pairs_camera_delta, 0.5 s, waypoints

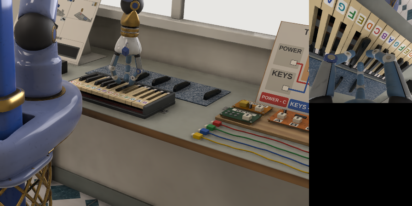R -97 -79 1722, -10 95 31, -83 -25 50, 31, tips 0 -23 146, 20 12 146, -21 12 147. Base. Camera 611, 5 -93 -35

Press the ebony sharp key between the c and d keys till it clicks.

position x=+7 y=-4 z=-12 rotation rx=+9.6 ry=-3.6 rz=+14.2 grip=+1 thumb thumb_x=+0 thumb_y=+0 thumb_z=+0 index index_x=+1 index_y=+1 index_z=+0 middle middle_x=+1 middle_y=+0 middle_z=+0 | base forward=+0 left=+0 turn_left=+0.0
